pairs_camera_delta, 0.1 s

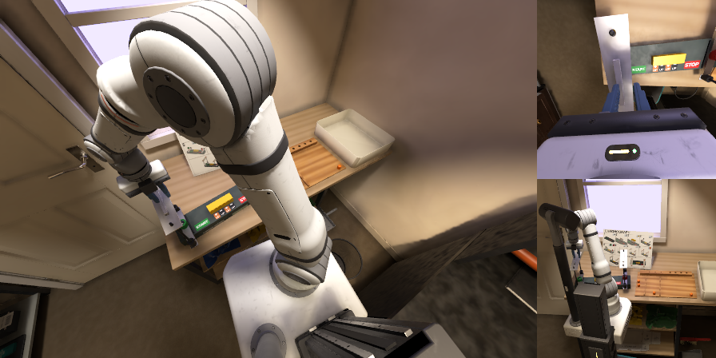R -343 54 573, 0 59 81, 80 -48 35, 24. Base. Head -23 54. Camera 776, 0 -59 -81

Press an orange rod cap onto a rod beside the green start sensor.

position x=+35 y=-29 z=+6 grip=+8 | base forward=+0 left=+0 turn_left=+0.0
